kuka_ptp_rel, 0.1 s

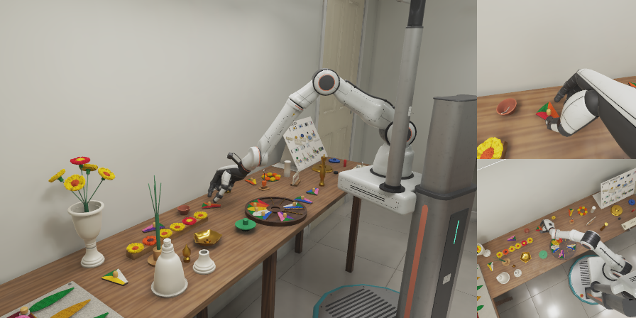R joints -53 51 95 63 -23 14, 542 593 48, 4 54 -84, 100 -10 -1, 27, tips 22 33 176, 22 101 178, 9 62 105, -14 58 93, -30 55 84. Torso joints 578. Base. Camera -822 1271 681, 82 -49 -29, -51 -86 1

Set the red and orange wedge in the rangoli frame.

GRIP(27.4)
